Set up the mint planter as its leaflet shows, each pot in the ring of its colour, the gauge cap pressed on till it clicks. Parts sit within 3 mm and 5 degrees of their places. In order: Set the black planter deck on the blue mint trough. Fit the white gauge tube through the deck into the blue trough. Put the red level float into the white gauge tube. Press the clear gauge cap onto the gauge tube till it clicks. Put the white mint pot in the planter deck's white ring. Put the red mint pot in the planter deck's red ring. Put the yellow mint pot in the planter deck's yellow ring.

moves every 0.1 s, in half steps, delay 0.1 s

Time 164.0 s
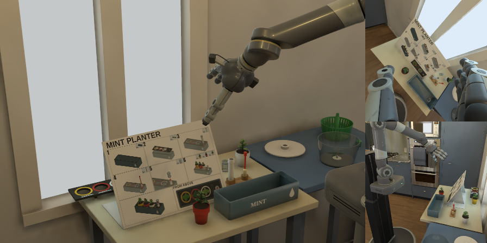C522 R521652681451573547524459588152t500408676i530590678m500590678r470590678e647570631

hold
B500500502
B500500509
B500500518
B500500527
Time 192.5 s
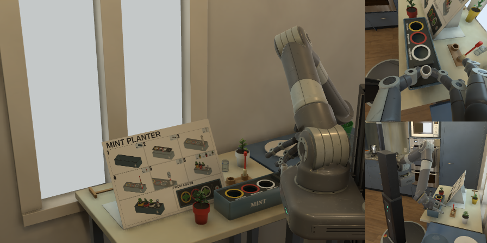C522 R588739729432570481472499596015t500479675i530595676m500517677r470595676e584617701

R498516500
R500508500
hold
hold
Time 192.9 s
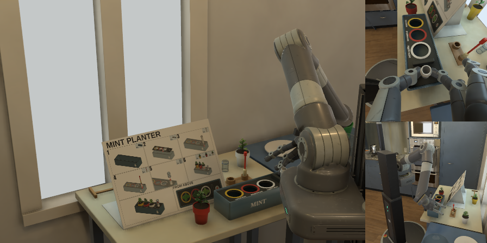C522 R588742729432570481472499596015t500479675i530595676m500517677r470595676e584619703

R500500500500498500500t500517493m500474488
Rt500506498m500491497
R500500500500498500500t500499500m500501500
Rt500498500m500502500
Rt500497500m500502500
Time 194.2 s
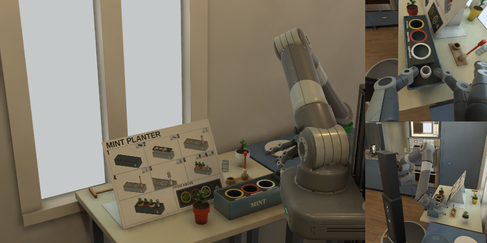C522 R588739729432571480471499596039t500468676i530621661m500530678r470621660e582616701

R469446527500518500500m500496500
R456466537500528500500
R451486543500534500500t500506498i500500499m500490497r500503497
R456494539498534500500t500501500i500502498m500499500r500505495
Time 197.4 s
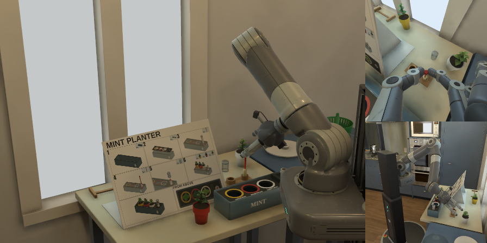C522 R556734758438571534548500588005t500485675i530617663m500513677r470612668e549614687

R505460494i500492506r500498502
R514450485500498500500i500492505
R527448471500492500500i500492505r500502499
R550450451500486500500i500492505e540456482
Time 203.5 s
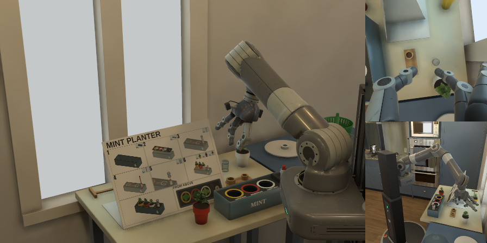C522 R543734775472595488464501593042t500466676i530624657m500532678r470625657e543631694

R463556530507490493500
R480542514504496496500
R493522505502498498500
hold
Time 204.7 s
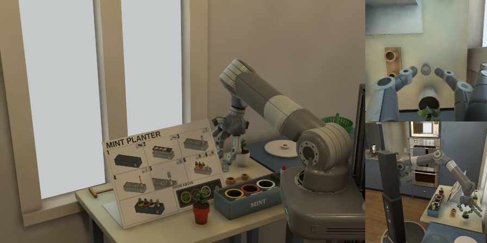C522 R538751780476597490459500591041t500467676i530624657m500531678r470624657e541643698

R500524500t500505500
R500512500t500505500m500494500
Rt500505500m500494500
Rt500505500m500494500
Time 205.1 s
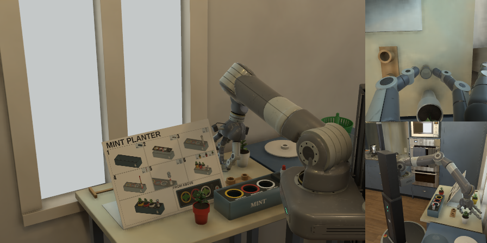C522 R538755780476597490459499591030t500472676i530624657m500525678r470624657e541645698

Rt500505500m500494500
Rt500505498m500492497r500499501
Rt500513495i500495504m500478491r500494505
R500498500t500522491i500493506m500466483r500493506
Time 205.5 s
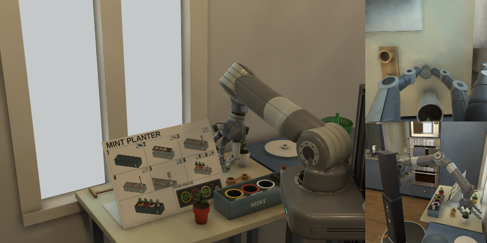C522 R538754780476597490459499591024t500475676i530624657m500522679r470624657e541645698

R500482500t500524490i500493506m500464482r500492506
R500462496t500525490i500492506m500464482r500492506
R500440478500504500500t500524490i500492506r500492506e485454474
R501426456500508500500i500492506r500492505e474434457
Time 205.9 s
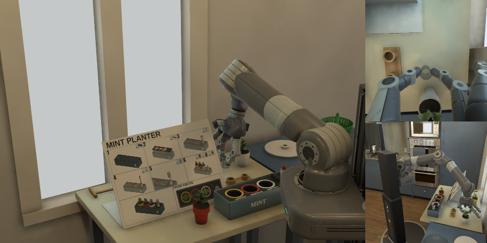C522 R538749779476597490459499591021t500476675i530615665m500521678r470615665e541642697

R505430432500510500500i500492505r500492505e472420443
R515442417498514500500i500492505r500492505e475418435
R530454413498520500500i500493504r500492505e481424434
R540460412498524500500i500493504r500492505e487430434
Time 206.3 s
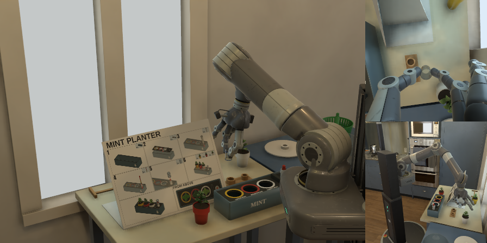C522 R542733761475597494471498596021t500476675i530605671m500521678r470604672e534621681

R549464415498528500500
R559468420496532500500i500495503r500496502
R568470427496534500500
R575472436498534498500
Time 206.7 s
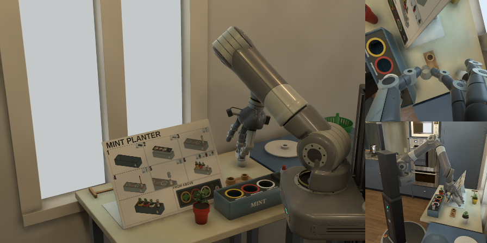C522 R552727745474596499492498600021t500476675i530600675m500521678r470598675e534610671

R583472442498534498500i500499500r500498500e514464467
R586474447498532500500e516470478
R591478455498528500500r500498501
R596482464498524498500i500498501
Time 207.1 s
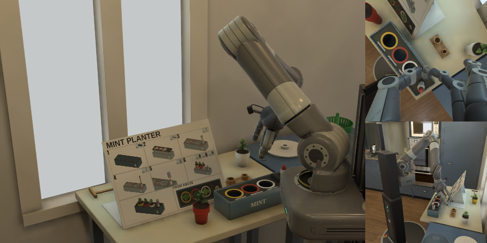C522 R570721733474596506517498599021t500476675i530598675m500521678r470596676e538601663

R596492470498518498500
R589502475498514500500e533494528
R566512483498510500500e523504531
R539520490498506500500e511510525
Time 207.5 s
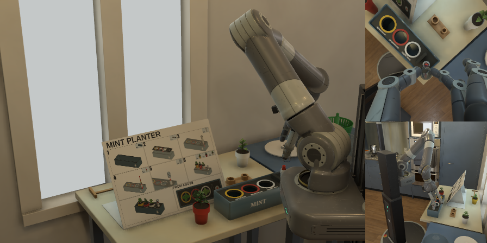C522 R591720727475596509530499595021t500476675i530596676m500521678r470595676e546597666

R517514494e502508514
R504504498500500498500e498502502
hold
hold
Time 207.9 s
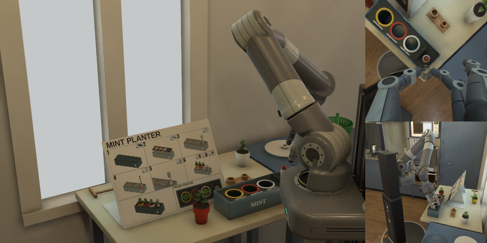C522 R594722726476597509532499595021t500476675i530596676m500521678r470595676e548598669

R485502504
R473504509
R467512511
R469520509
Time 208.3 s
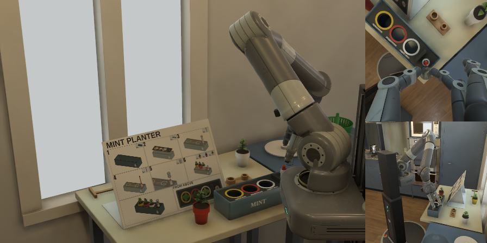C522 R590723727476597509532499595021t500476675i530596676m500521678r470595676e546598669

R483524506
R496526502
R500520500
R500512500
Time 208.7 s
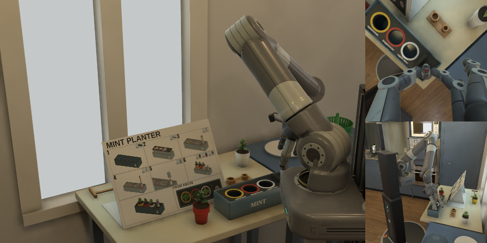C522 R587729728476597509532499595021t500476675i530596676m500521678r470595676e543602671

R500506500
hold
hold
R500506500
R500514500
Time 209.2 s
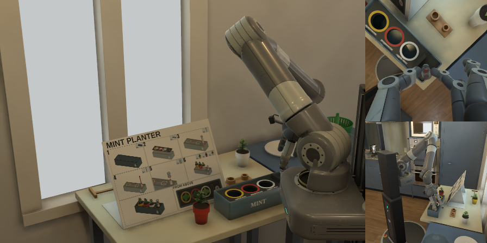C522 R587730728476597509532499595021t500476675i530596676m500521678r470595676e543603672

R500518500
R500518498
R500518498
hold
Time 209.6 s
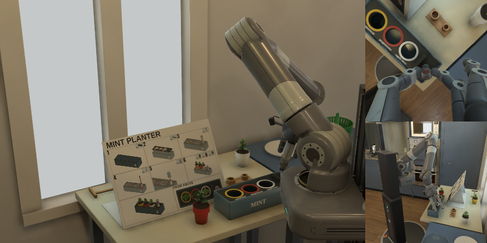C522 R587731728476596510532498595021t500477675i530596676m500521677r470595676e543604673

hold
R498520498
R498524498
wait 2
R498514498
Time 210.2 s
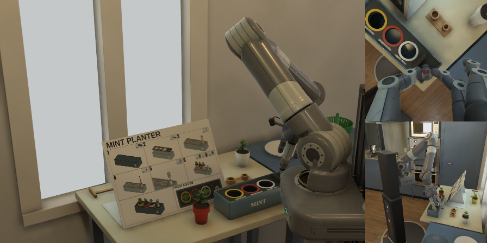C522 R587731728476596510532498595020t500478674i530596676m500521677r470595676e543604673

R498508498t500517494i500499500m500471488
Rt500506498i500499500m500490497
R500510500498498500500t500499500i500501500m500501500
Rt500498500i500501500m500501500e495510508
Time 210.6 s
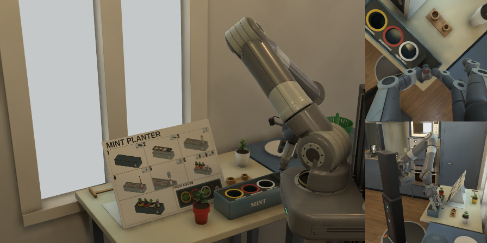C522 R587731728476597510532498595021t500477675i530595676m500522677r470595676e543603672

Rt500497500m500502500
Rt500496500m500503500
Rm500503500
Ri500506497m500503500r500507497
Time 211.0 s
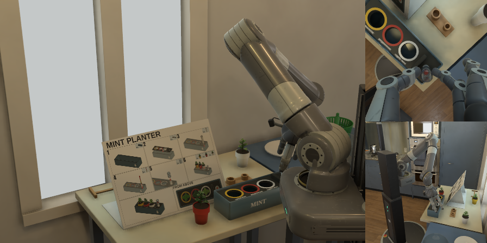C522 R587732728476597509531499595028t500474675i530596676m500525677r470595676e543605673

Rt500497500i500515491m500503500r500517491
Rt500497501i500517490r500521487
Ri500516490r500518488
Rt500498501i500514489r500513490
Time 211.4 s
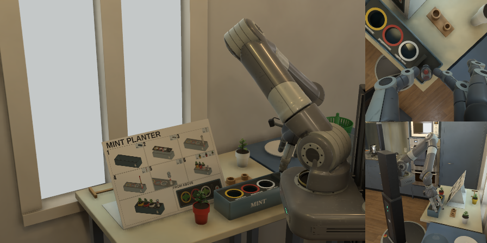C522 R587732728476597509531499595034t500471675i530611668m500528678r470612667e543605673

R500492500t500496501i500510491m500503501r500509492
R500476498i500508493r500506495
R493462507502502502500t500492500m500507500
R481456528502508504500t500485500m500514500r500505496
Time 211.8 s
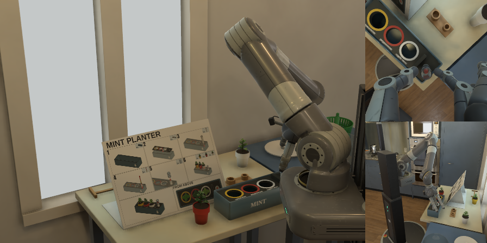C522 R587730728476597509531499595039t500468676i530622659m500530678r470621661e543603672

R466464553501516506500t500484500m500516500r500503497
R458488570503524508500e475526509
R456506576505530511500
R460512570507532511500
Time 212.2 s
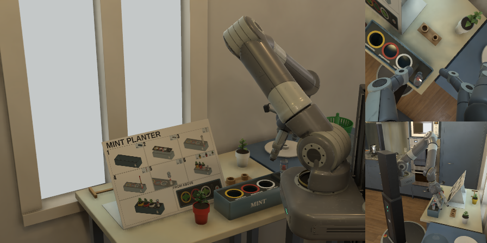C522 R580723739473595514542499591068t500454676i530625657m500545678r470624657e541604670

R468510559507534511500t500498500
R472508553509534511500
R474510552511534511500
R475510550511534509500
